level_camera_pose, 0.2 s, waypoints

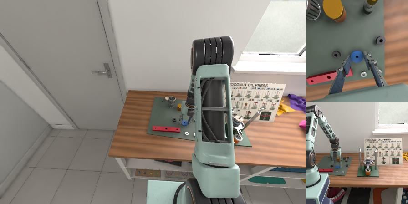R 231 699 492, 0 100 0, 100 0 -6, 45. Base. Camera 738, 0 71 70, 100 0 0
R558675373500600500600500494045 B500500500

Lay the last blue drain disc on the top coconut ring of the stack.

R573655363499600500600501495041
